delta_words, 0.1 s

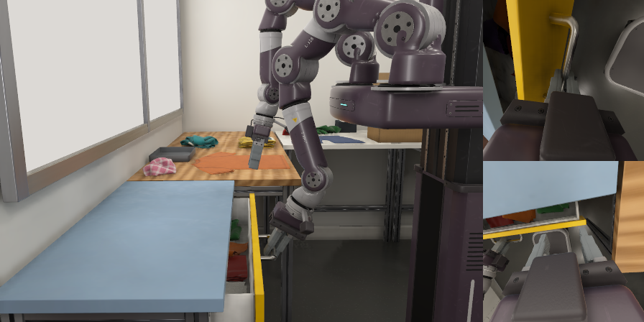R 35 253 1252, -23 97 -7, -1 7 100, 60. L 71 422 964, -48 87 10, 88 48 0, 12. Base. Camera 1136, 0 19 98, 100 1 0

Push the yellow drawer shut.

R right 0 L left 19 cw 1 tipleft 3 close 3 B500500500
